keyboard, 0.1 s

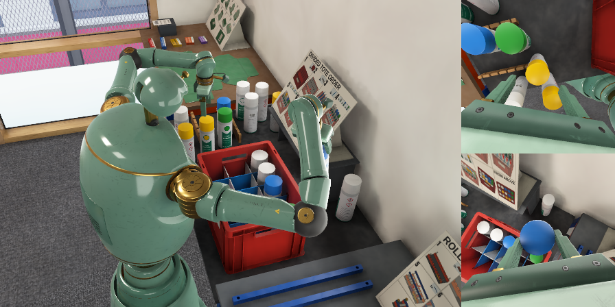R 274 823 1022, 33 88 35, 83 -10 -54, 63. L -96 1000 1504, 1 100 0, -16 0 -99, 86. Base. Camera 1264, 0 64 77, 100 -1 0

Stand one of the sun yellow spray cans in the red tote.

R> a23 r1 w1 q3 x10
